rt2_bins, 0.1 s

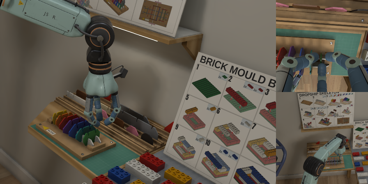R 558 -58 841, 9 4 -100, 5 -100 -3, 16, tips 0 -16 147, 14 8 147, -14 8 147. Base. Camera 338 -958 1322, 31 87 -39, 95 -29 10

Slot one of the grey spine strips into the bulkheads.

0 131 129 128 128 125 142 226 128 128 128 128 128 128 128 128 128 128 128 128
